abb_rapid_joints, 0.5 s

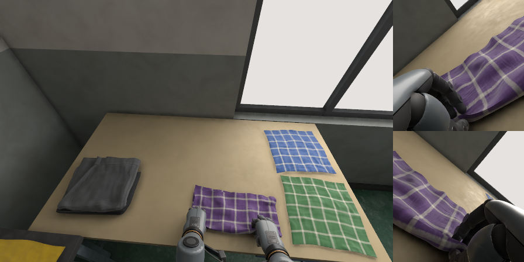R joints -17 55 -55 109 -54 -44 105, 360 -197 770, 25 0 -97, 97 0 25, 7, tips 18 40 120, 25 61 123, 6 66 123, -14 64 121. L joints 2 29 -74 102 -38 -68 90, 370 15 766, 13 0 -99, -99 0 -13, 10, tips 18 -38 120, 25 -63 123, 6 -67 123, -14 -65 121. Torso joints 744. Base. Head 5 45. Camera 152 8 1502, 69 6 -72, 9 -100 0
T_ROB_R: MoveAbsJ [-17.2,54.5,-55.0,109.5,-54.3,-44.3,105.3], vmax, fine, tool0;
T_ROB_R: g_MoveTo 7.2;
T_ROB_R: Set_thumb [18.3,40.0,120.1];
T_ROB_R: Set_index [24.8,61.2,123.2];
T_ROB_R: Set_middle [5.6,66.1,123.4];
T_ROB_R: Set_ring [-14.1,64.5,120.9];
T_ROB_L: MoveAbsJ [1.9,29.0,-73.9,101.9,-37.8,-67.7,89.9], vmax, fine, tool0;
T_ROB_L: g_MoveTo 10.3;
T_ROB_L: Set_thumb [18.2,-38.1,120.4];
T_ROB_L: Set_index [25.0,-63.2,123.0];
T_ROB_L: Set_middle [5.6,-66.7,123.2];
T_ROB_L: Set_ring [-14.2,-65.0,121.4];
Set_torso [744.0];
Set_base [0.0,0.0,0.0];
Set_head [4.9,45.0];

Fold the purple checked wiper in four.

T_ROB_R: MoveAbsJ [-17.2,54.5,-55.0,109.4,-54.3,-44.3,105.3], vmax, fine, tool0;
T_ROB_R: g_MoveTo 10.2;
T_ROB_R: Set_thumb [17.2,35.8,122.7];
T_ROB_R: Set_index [24.9,61.0,123.9];
T_ROB_R: Set_middle [5.6,63.4,124.1];
T_ROB_R: Set_ring [-13.9,59.8,120.9];
T_ROB_L: MoveAbsJ [1.9,28.9,-73.9,101.9,-37.8,-67.7,89.9], vmax, fine, tool0;
T_ROB_L: g_MoveTo 19.3;
T_ROB_L: Set_thumb [16.9,-29.8,123.5];
T_ROB_L: Set_index [25.2,-64.7,124.6];
T_ROB_L: Set_middle [5.6,-65.4,124.3];
T_ROB_L: Set_ring [-14.3,-62.5,121.1];
Set_base [-0.1,0.0,0.0];
Set_head [5.0,45.0];
